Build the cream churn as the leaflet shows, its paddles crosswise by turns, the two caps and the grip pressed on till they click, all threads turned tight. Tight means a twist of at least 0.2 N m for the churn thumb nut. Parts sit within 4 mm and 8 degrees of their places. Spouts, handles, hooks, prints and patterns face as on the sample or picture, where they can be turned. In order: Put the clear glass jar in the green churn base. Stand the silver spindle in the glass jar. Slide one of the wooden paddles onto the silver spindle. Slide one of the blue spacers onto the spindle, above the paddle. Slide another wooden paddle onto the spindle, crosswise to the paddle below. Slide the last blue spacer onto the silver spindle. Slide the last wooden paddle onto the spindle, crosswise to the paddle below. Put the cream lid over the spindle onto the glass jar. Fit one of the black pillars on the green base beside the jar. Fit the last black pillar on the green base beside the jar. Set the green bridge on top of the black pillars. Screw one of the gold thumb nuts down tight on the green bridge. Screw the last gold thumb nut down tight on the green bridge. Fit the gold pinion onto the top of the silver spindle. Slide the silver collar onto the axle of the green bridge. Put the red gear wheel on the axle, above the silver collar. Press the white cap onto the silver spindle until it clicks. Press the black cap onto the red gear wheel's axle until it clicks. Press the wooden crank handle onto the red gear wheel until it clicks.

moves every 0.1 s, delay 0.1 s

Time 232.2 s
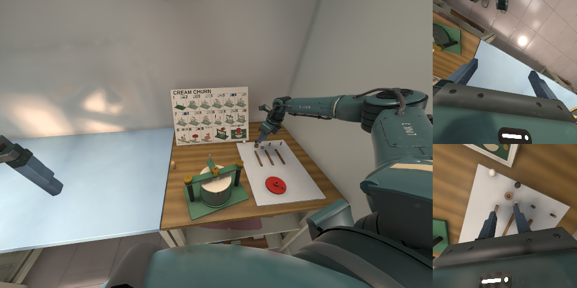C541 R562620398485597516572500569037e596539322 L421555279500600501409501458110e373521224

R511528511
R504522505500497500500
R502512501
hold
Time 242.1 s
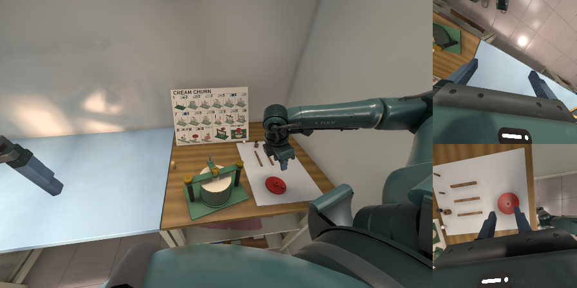C541 R563604341537593504514499401039e609534310 L421556279500600501409501458110e373521224

R509534499501509500500
R503534499
R500532500500500500500
R500527500e494509507
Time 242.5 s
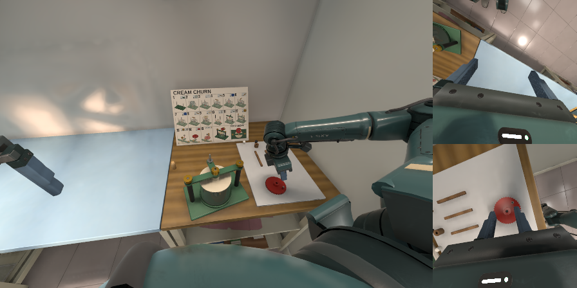C541 R567619340538593500501500400039e609539310 L421556279500600501409501458110e373521224

R499521500
R500512500
R500504500
hold
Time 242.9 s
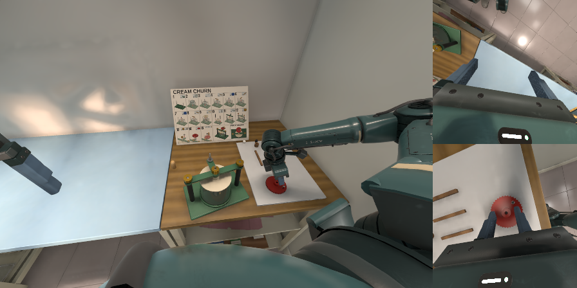C541 R567625340538593500501500400039e607541313 L421555279500600501409501458110e373521224

hold
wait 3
R499508500
R499515500
R499519500
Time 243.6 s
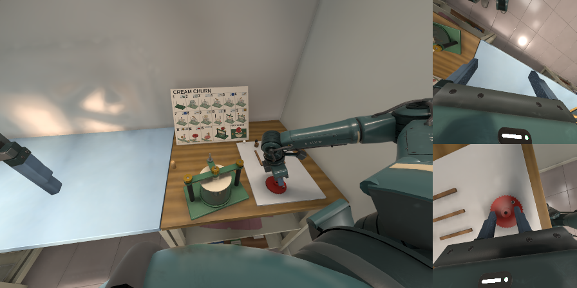C541 R566627340538593500501500400039e606541313 L421555279500600501409501458110e373521224

R500516501e498509501
R500510500
hold
hold
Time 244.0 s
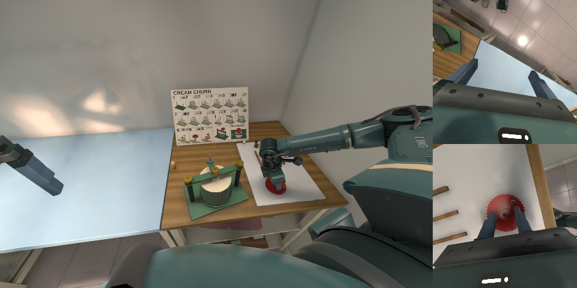C541 R567634341538592500501500400039e605545314 L421556279500600501409501458110e373521224

hold
R500500500500500501461
hold
hold
hold
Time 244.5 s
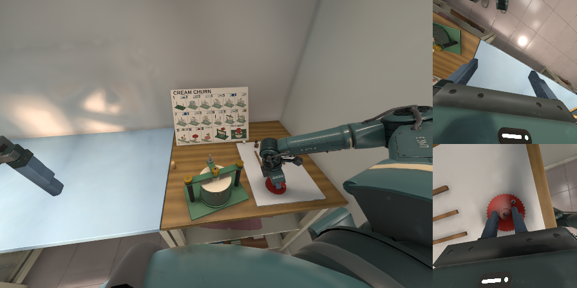C541 R566633341537593500501500400025e605545314 L421556279500600501409501458110e373521224

hold
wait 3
R500492500
R500481500
R499466501
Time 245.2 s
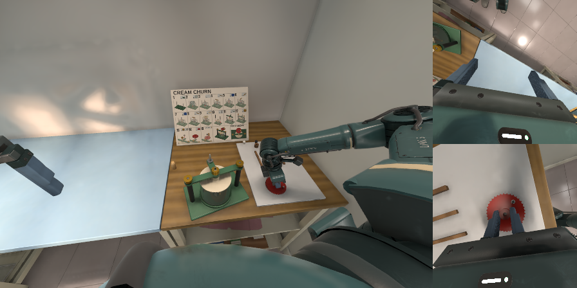C541 R567633341537593500501500400022e605545314 L421556279500600501409501458110e373521224

R499454500
R499447500
R496446500500498500500
R486449501500493500500
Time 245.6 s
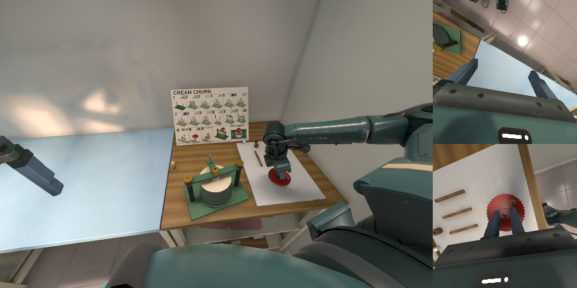C541 R566618340537593500501500400022e610541309 L421556279500600501409501458110e373521224

R474456502500488499500
R464469503500484499500e479486522
R459480504500482500500
R458487504500481500500
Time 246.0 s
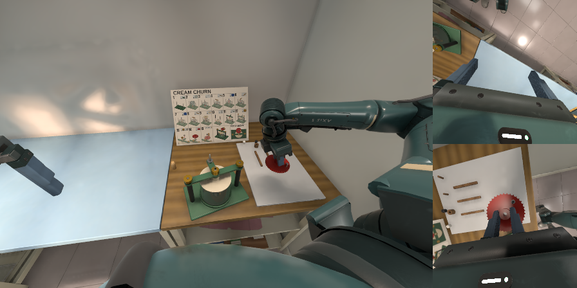C541 R557597341536593506517500401022e606537313 L421556279500600501409501458110e373521224

R458489503500480500500
R458489503500480500500
R458489503500481500500
R458489504500481500500
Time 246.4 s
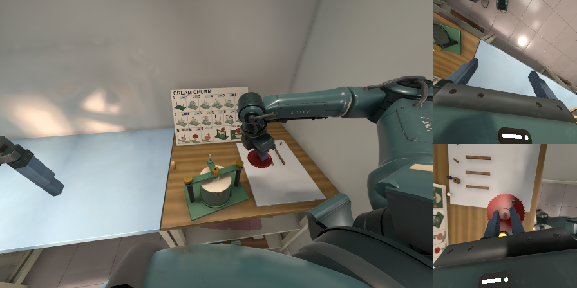C541 R539592343534593516544500410022e594533323 L421556279500600501409501458110e373521224

R458490504500481500500e467490516
R457489503500480501500e467488513
R457489503500481501500
R457489503500481500500
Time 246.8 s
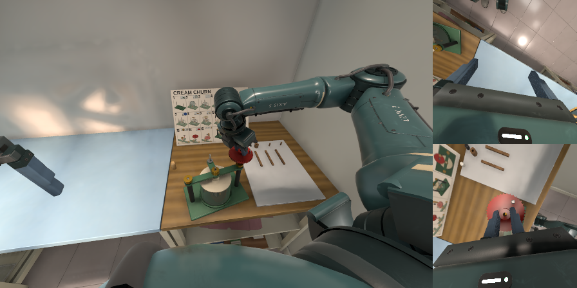C541 R522588344528593524567499425022e580529330 L421556279500600501409501458110e373521224

R457489503501480500500
R457491503501480500500
R460494502500482500500
R472503501500487500500
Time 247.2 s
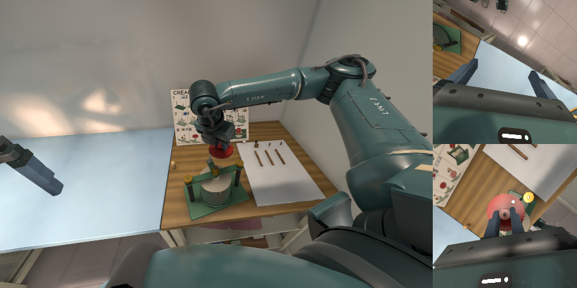C541 R504583346520593532585500447022e567526333 L421556279500600501409501458110e373521224

R485511501500493501500
R495510501
hold
hold
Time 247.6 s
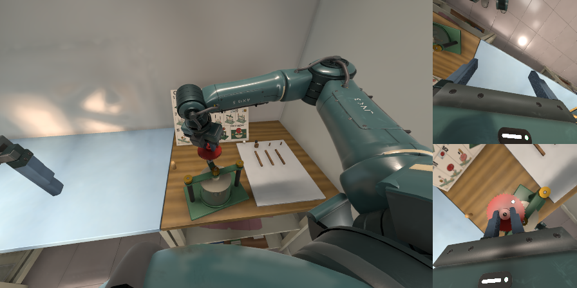C541 R496586346516593534591500458022e561528335 L421556279500600501409501458110e373521224

hold
hold
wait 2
R501503499
R501507499
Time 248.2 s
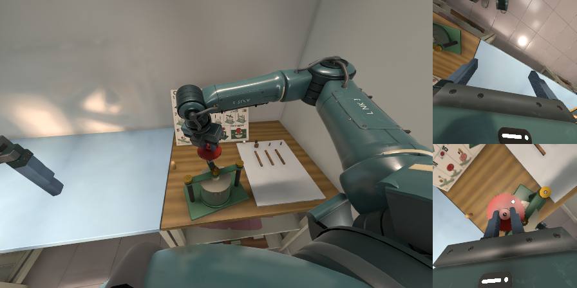C541 R496586346516593534591500458022e561528335 L421556279500600501409501458110e373521224

R501509499
R501509500
R500510500
R500511500e498501500
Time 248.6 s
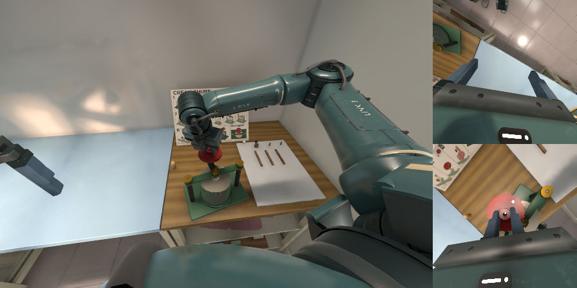C541 R496589346516593534591500458022e561529335 L421556279500600501409501458110e373521224

R500512500
R500513500
R500513500
R500510500
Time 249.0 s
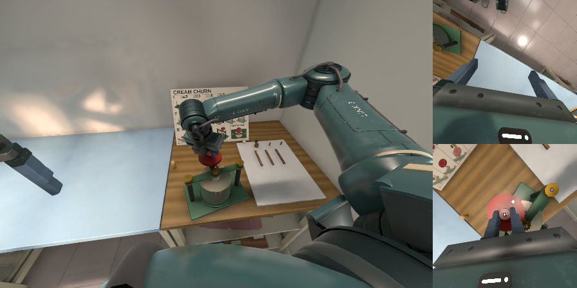C541 R496595346516593534591500458022e560530335 L421555279500600501409501458110e373521224

R500505500
hold
hold
R501500500500499500510
R501500500500499500509
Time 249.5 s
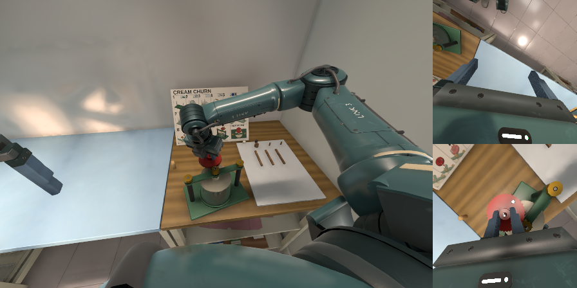C541 R496597346516593534591500458022e560532335 L421555279500600501409501458110e373521224

hold
hold
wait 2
R500491500
R502484503
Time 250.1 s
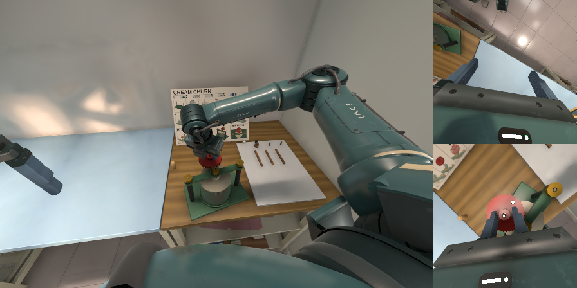C541 R496597346516593534591500458031e560532335 L421555279500600501409501458110e373521224

R510482515499501500500
R520488528498501501500
R527501538
R530514542497500501500
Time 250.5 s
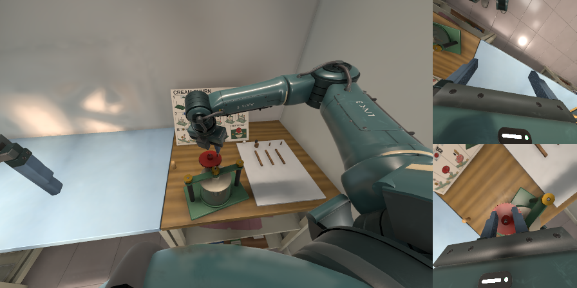C541 R500591352515593532591500458031e566529334 L421555279500600501409501458110e373521224

R530521543497500501500
R530521544497500502500e520510495
R531521544497501501500e514507496
R531520543498501501500
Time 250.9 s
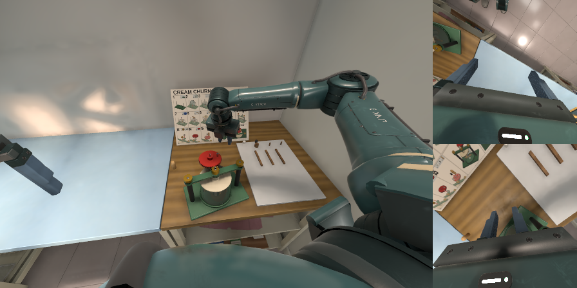C541 R511597367514595529591500458031e576534332 L421555279500600501409501458110e373521224

R530521543498500501500
R530520544498500502500
R530520544497500502500
R530520543497501501500
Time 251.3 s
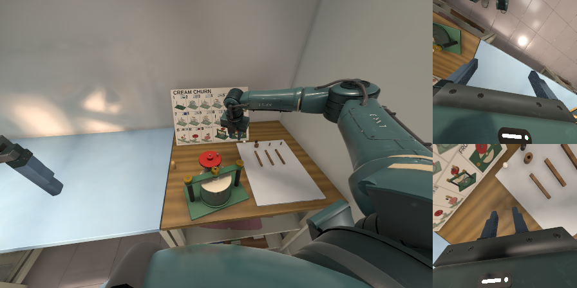C541 R524605385512596525590500457031e578538331 L421556279500600501409501458110e373521224

R529521542498500501500
R528523540498500501500
R522527533498500501500
R514530524
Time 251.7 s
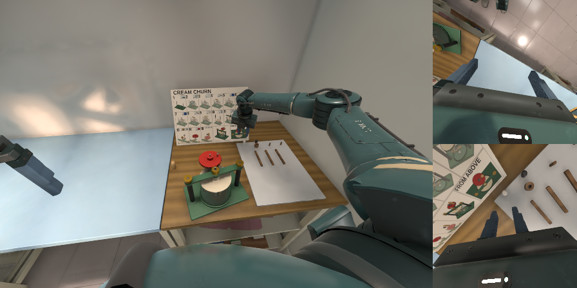C541 R538615405510598520590500456031e573545333 L421555279500600501409501458110e373521224

R507529513
R502523505
R499512501
R499504500
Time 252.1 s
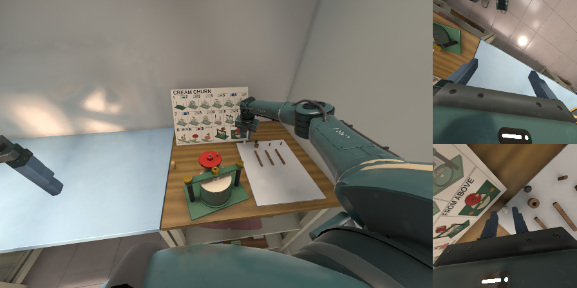C541 R543627411509598519590500456031e565552334 L421555279500600501409501458110e373521224

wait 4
R500500500
hold
hold
R500508501499500501500
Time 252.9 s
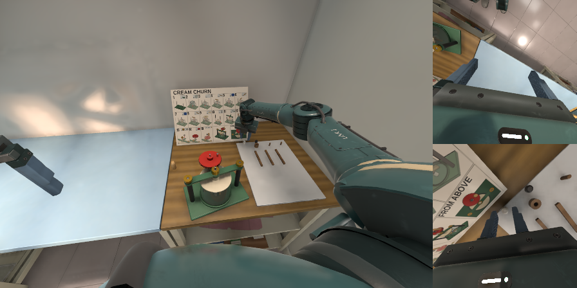C541 R543628411509598519590500456031e564553334 L421555279500600501409501458110e373521224

R499515501
R499519500
R499516500
R500510500
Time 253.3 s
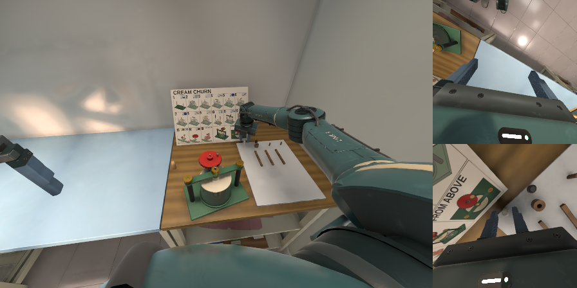C541 R542631412508598518590501456031e561556334 L421555279500600501409501458110e373521224

R500503500
hold
hold
R500500500500500500469
hold
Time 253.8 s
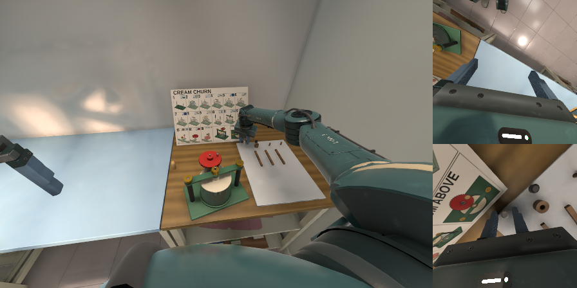C541 R542635412508598518590501456031e560558334 L421555279500600501409501458110e373521224

hold
hold
hold
hold
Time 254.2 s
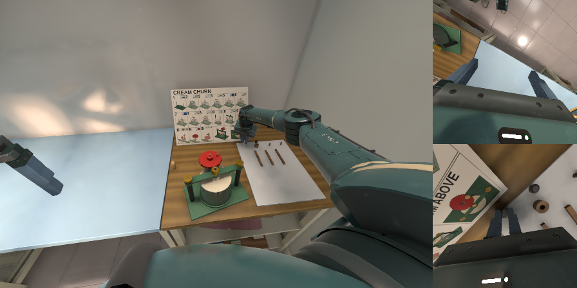C541 R542635412508598518590501456014e560558334 L421555279500600501409501458110e373521224

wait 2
R500492500
R500482500
R499468498
R496459493
R490457481
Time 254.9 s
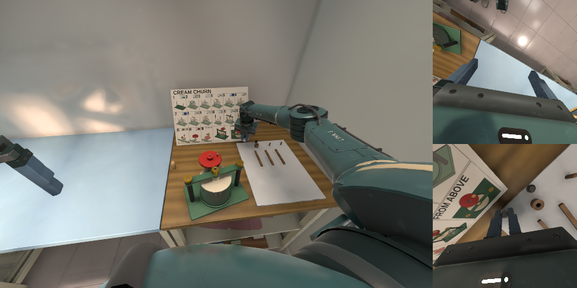C541 R542630412508598519590501456014e564554334 L421555279500600501409501458110e373521224

R484461470499500501500
R480470461e528477493
R477476457
R475480454
